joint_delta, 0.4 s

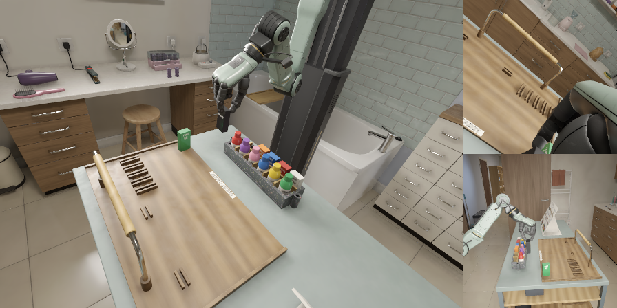R joints -16 3 133 -18 -102 12, 516 71 198, 0 -9 -100, 99 -13 1, 7, tips 21 37 148, 22 73 150, 8 54 76, -14 52 67. Torso joints 774. Base. Camera 966 550 527, -57 -55 -61, -75 65 12

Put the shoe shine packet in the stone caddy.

R354456558424445580493t502510497i501491497m500500500r500500500 B500500500
